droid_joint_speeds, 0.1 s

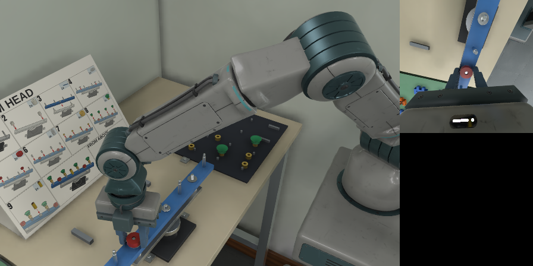R joints -69 44 -33 91 28 54 96, 445 409 106, 0 0 -100, -94 -35 0, 32. Torso joints 566. Base. Camera 97 761 738, 40 -69 -60, -86 -51 2

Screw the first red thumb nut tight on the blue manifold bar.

[0.00, 0.00, 0.00, 0.00, 0.00, 0.00, 0.00, 0.63, 0.000, 0.000, 0.000, 0.00]
